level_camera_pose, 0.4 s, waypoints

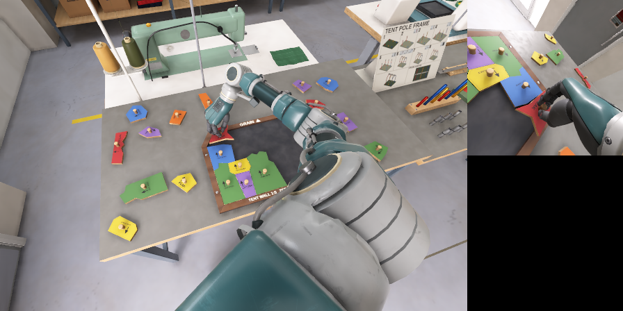R -54 634 481, 1 100 0, -78 0 -62, 4, tips 14 35 124, 25 54 126, 6 55 125, -10 43 56, -22 41 51. Base. Head -44 59. Camera 697, 0 86 51, 100 0 0
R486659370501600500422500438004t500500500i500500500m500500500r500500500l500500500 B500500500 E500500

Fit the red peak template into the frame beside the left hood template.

R486663370501600500416501445000t502507498i498493497r500499500l501499500
